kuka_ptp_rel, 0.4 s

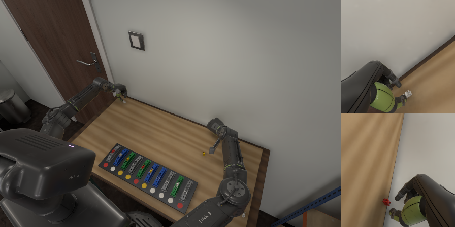R joints 79 22 -95 49 112 -28 -77, 722 -112 52, 57 -9 -81, 21 98 4, 9, tips 15 30 124, 15 64 125, 7 43 74, -10 40 66, -22 39 60. L joints 50 56 -38 63 62 -54 2, 604 508 52, 5 0 -100, -99 -10 -5, 9, tips 15 -29 125, 16 -64 125, 6 -44 74, -10 -40 66, -21 -39 59. Torso joints 384. Base. Camera 78 -280 883, 53 40 -74, 59 -80 -1

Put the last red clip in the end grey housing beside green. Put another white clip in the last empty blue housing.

R: PTP_REL {A1 -1.41, A2 -1.88, A3 1.81, A4 -3.42, A5 0.92, A6 -0.85, A7 -3.11}
R: GRIP(8.7)
L: PTP_REL {A1 -0.62, A2 -0.32, A3 -0.01, A4 -0.45, A5 -0.06, A6 0.83, A7 -0.18}
L: GRIP(8.8)
